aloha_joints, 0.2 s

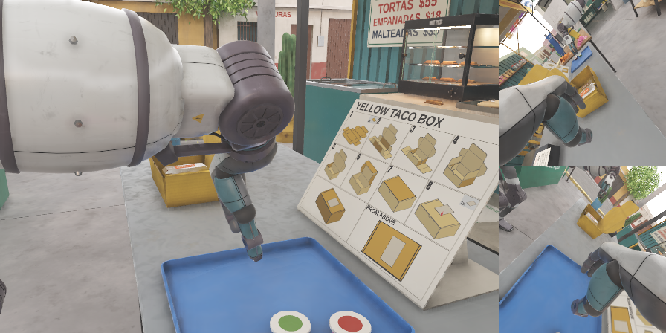R joints 54 75 -34 88 113 -69 -90, 644 -541 112, 22 -1 -98, 11 99 1, 68, tips 21 14 153, 30 102 155, 6 102 154. L joints 41 43 -4 117 83 -87 -54, 604 260 164, 22 -10 -97, -11 99 -13, 49, tips 21 -24 153, 29 -93 155, 6 -94 154. Torso joints 460. Base. Camera 465 -1042 374, 33 90 -28, 94 -35 0
[0.722, 0.748, -0.070, 2.044, 1.446, -1.510, -0.942, 0.41, 0.021, -0.024, 0.153, 0.029, -0.093, 0.155, 0.006, -0.094, 0.154, 0.948, 1.305, -0.586, 1.532, 1.980, -1.210, -1.569, 0.57, 0.021, 0.014, 0.153, 0.030, 0.102, 0.155, 0.006, 0.102, 0.154, 0.460, 0.000, 0.000, 0.000]

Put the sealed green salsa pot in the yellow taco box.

[0.723, 0.748, -0.071, 2.043, 1.446, -1.510, -0.942, 0.42, 0.021, -0.023, 0.153, 0.029, -0.093, 0.155, 0.006, -0.093, 0.154, 0.985, 1.278, -0.580, 1.359, 1.987, -1.309, -1.697, 0.58, 0.021, 0.014, 0.153, 0.030, 0.102, 0.155, 0.006, 0.102, 0.154, 0.460, 0.000, 0.000, 0.000]
